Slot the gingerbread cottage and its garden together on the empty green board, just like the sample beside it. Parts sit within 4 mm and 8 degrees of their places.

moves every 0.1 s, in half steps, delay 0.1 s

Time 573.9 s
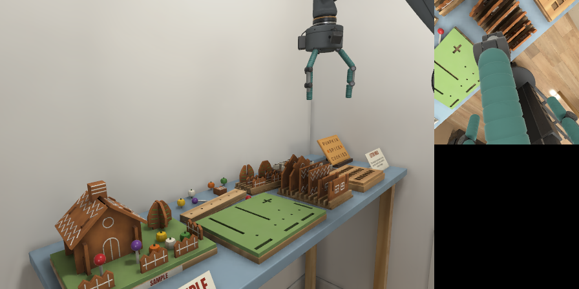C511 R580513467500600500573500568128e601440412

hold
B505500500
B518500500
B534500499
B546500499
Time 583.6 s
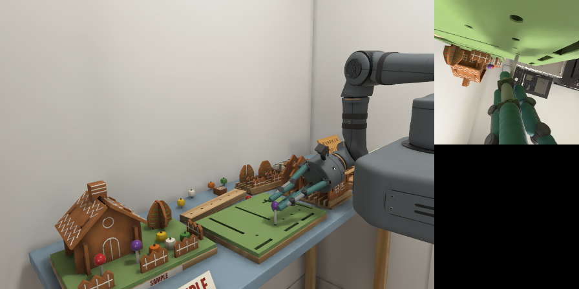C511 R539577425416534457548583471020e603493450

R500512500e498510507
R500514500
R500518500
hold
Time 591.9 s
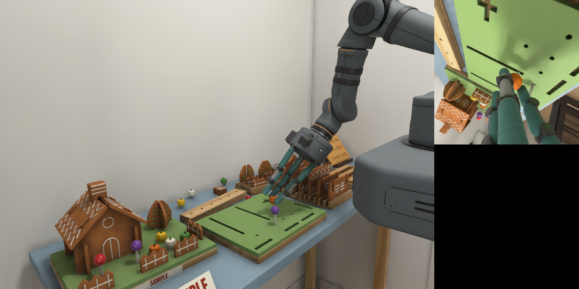C511 R538576439436576488574565515030e596464430

R510518482
hold
hold
hold
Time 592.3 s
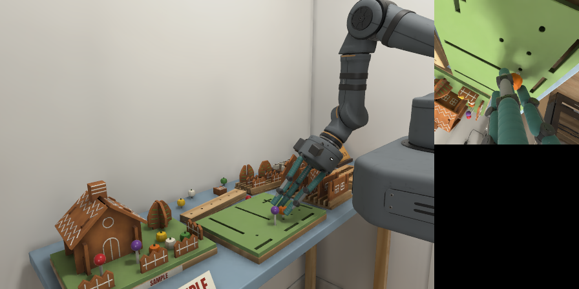C511 R543581431437576486574565517030e596466431

hold
R501504501503500500500
R503506500504500501500e501504501
R501510499504500501500e494508508
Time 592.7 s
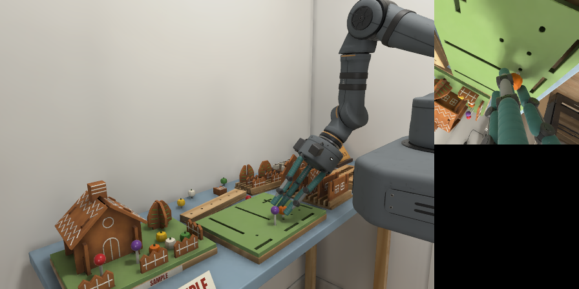C511 R543581431437576486574564517030e596466431

R500514500
R499516501
R500516500e496514510
Re497508508
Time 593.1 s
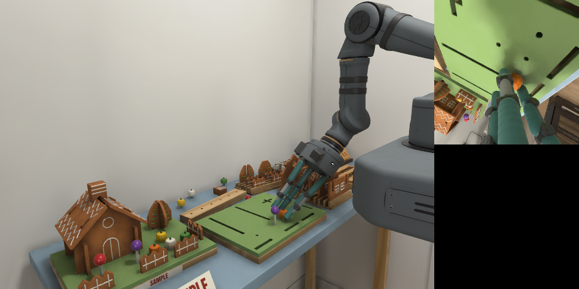C511 R543584431437576487574565518031e595469433

R500504500
hold
hold
hold
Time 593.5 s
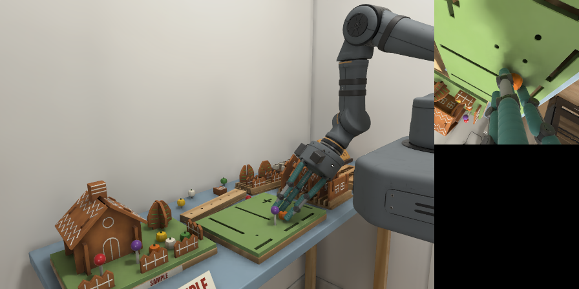C511 R543585431436576488574565518030e594470434

hold
hold
hold
hold
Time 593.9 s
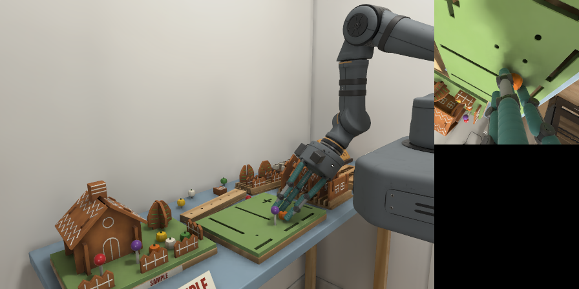C511 R543585431436576488574565518030e594470434

hold
hold
hold
hold
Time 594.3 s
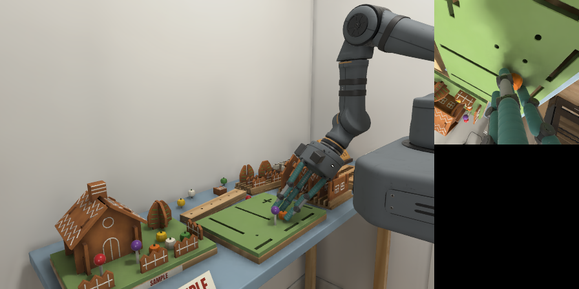C511 R543585431436576488574565518030e594470434

hold
hold
hold
hold
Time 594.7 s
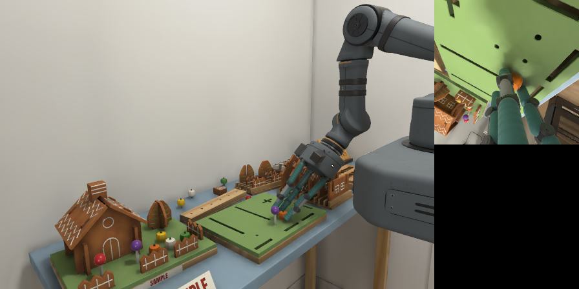C511 R543585431436576488574565518030e594470434

R500502500
R500500500500500500510
Re493496507
hold
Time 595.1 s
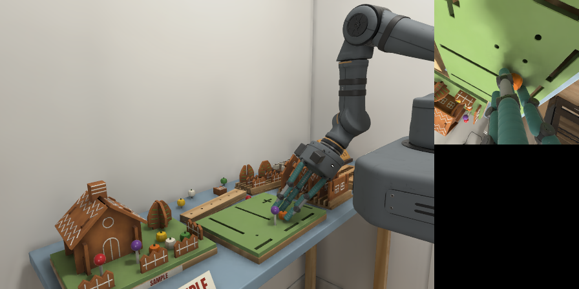C511 R543585431436576488574565518032e594470434

hold
hold
hold
hold
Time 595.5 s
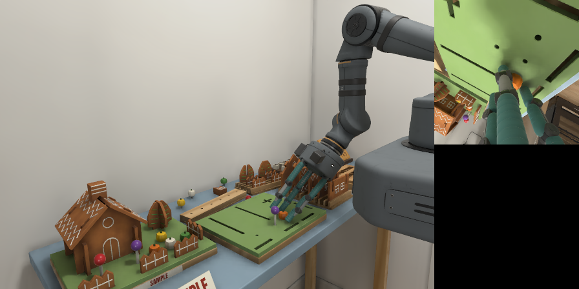C511 R543584431436576488574565518041e594469434

hold
hold
R515482504
R527466513501500499492
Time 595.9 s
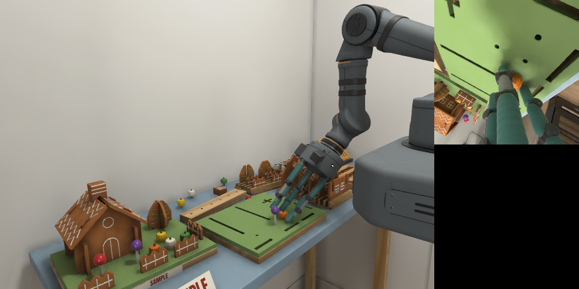C511 R543584431436576488574565518041e594469434

R515462541500508497500
R490470568499514493500e487464527
R469480589497518489500e468470533
R457488597496520487500
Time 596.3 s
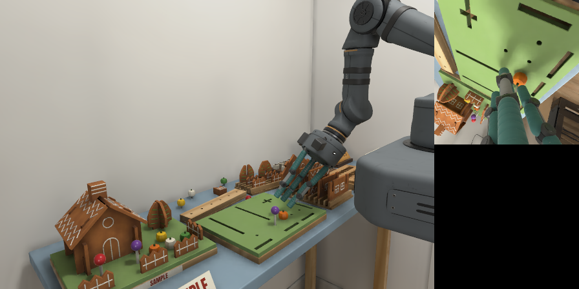C511 R546577439438578491576563515033e597462436

R456492598497522489500
R457490597500524489500
R456490598500524489500
R455490600499522487500
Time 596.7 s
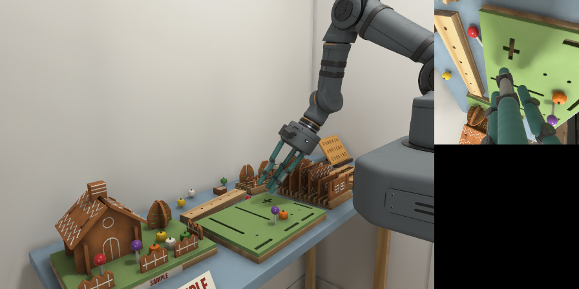C511 R537575460444583498583556501033e589459442

R455490600499522487500
R455490600500524489500
R455490600500524489500
R455490600500522489500
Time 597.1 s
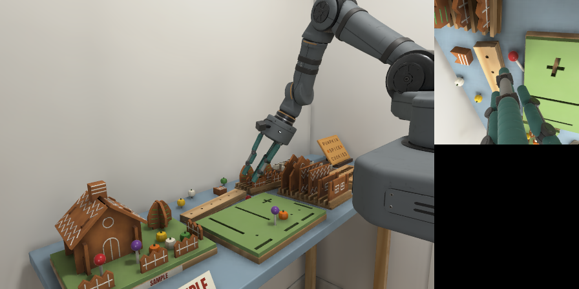C511 R528573480451587505586549486033e578458449

R453492601500522489500
R455492600499522487500
R456490598499524487500
R459496596500524489500
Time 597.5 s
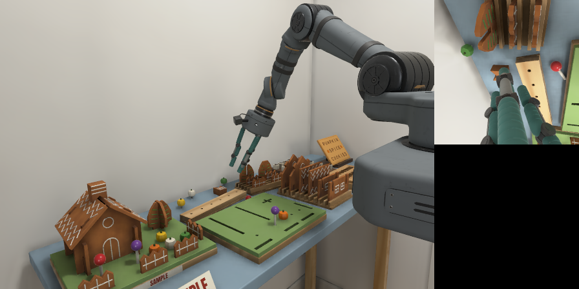C511 R518571502460591510587541472033e565464454

R463522583502520490500
R472548566500514492500
R481556538501508496500
R491550514
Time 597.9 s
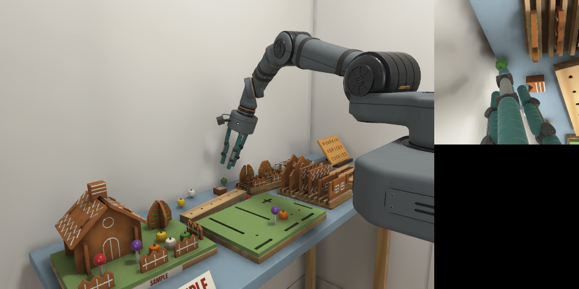C511 R511573517468594513585535460033e555481459

R497530503
hold
hold
hold
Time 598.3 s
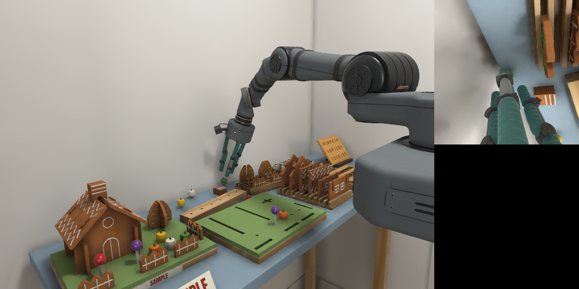C511 R510582521470594515584534458033e553488460

R496508499
R494516500
R490526501
R490532504
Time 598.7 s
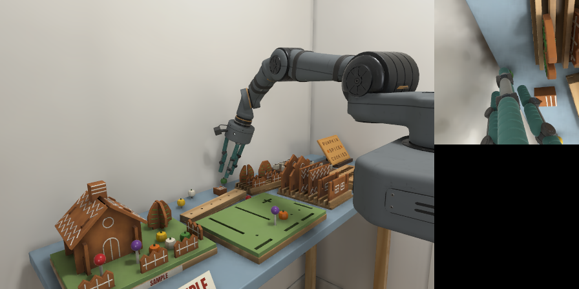C511 R509583521469594515584534459033e553489460

R489532505
R490528507
R493518504
R499506501
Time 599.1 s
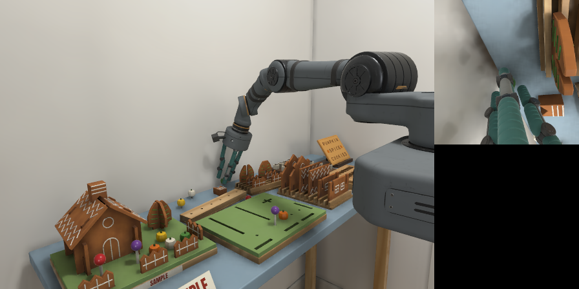C511 R507590522470594515584534458033e551497461

hold
R501498501500500500485
hold
hold
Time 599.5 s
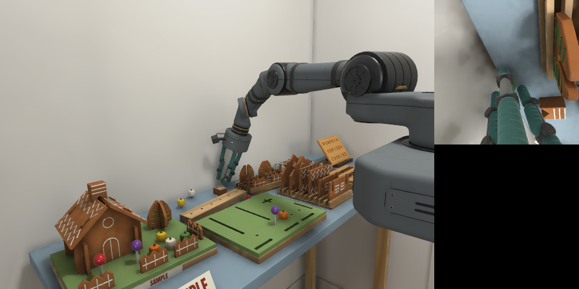C511 R507590522469594515584534458033e551498461

hold
hold
hold
hold
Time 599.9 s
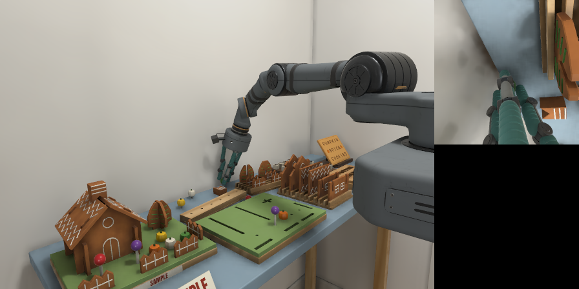C511 R507590522470594515584534458025e551498461

hold
R500474500
R501444499
R509416489500498500500
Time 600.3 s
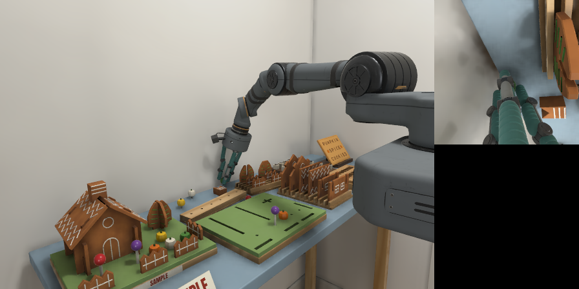C511 R507589522469594515584534458025e551497461

R516408473500492500500
R535430447500482500500e540396481
R555466419497472500500
R568494406497466500500
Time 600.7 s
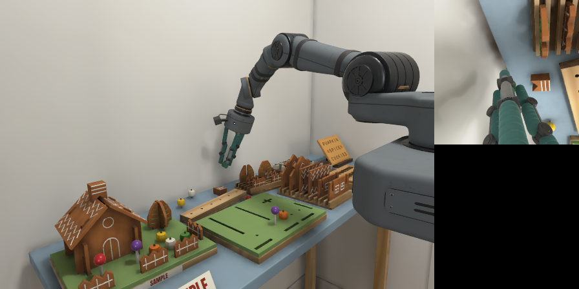C511 R510572517469594514587535464025e555476458

R567508402497464500500
R564516402497464500500
R565516403497466500500
R567516402497466500500
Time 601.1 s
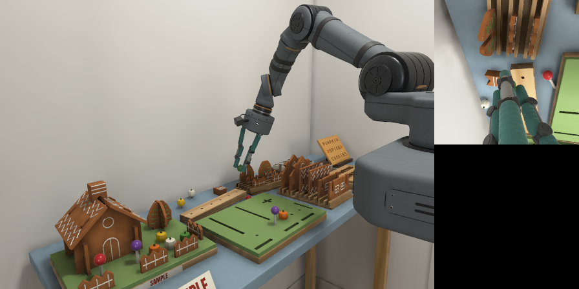C511 R524572497466594506593535486025e567462453

R568514401497464500500
R567514402497464500500
R567516402497464500500
R565516403497464500500
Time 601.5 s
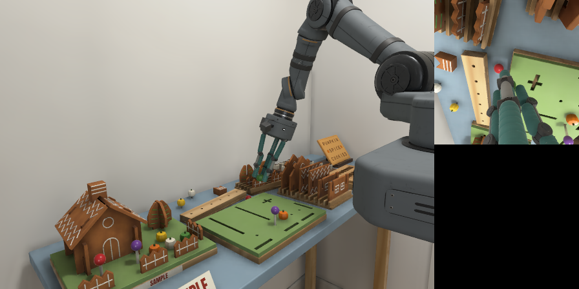C511 R538575476465594498593535510025e577456448

R565516403499464499500e543492475
R564516408499468499500
R561518410497470500500
R545522431497476500500
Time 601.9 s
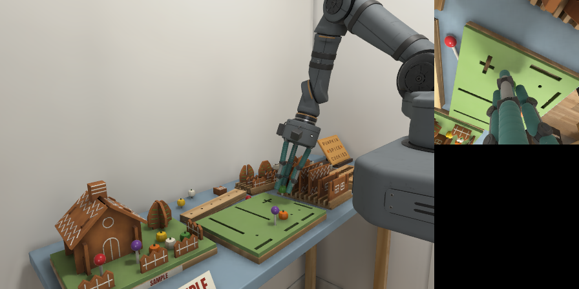C511 R550578459467594490589534530025e586454443

R529526455497482500500
R514518478
hold
R501500499
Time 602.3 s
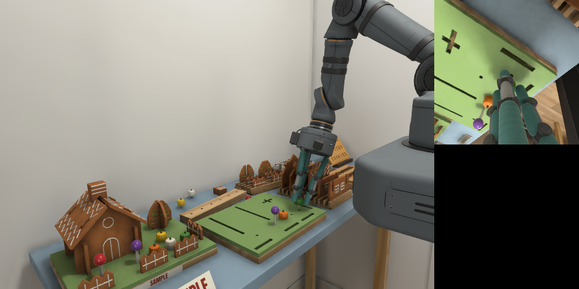C511 R559582446469594484583535544025e590457441

hold
hold
R500504503
R500508503497500500500
R501512501
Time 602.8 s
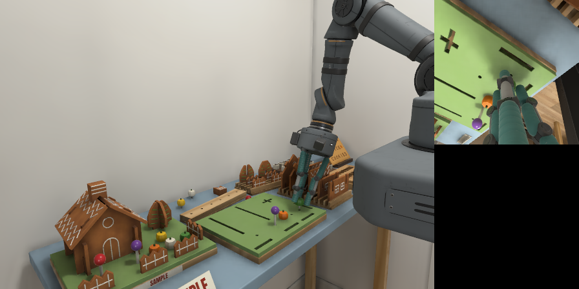C511 R559583445469594484583535544025e590457442

R501514501
R500514500500500500500
R500514500
R500510500
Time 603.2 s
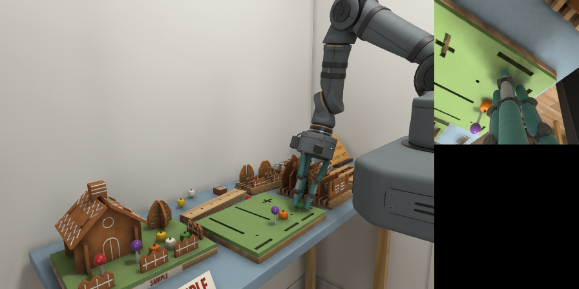C511 R559585445469593482583536543025e590459444

hold
hold
R499504501500500500510
hold
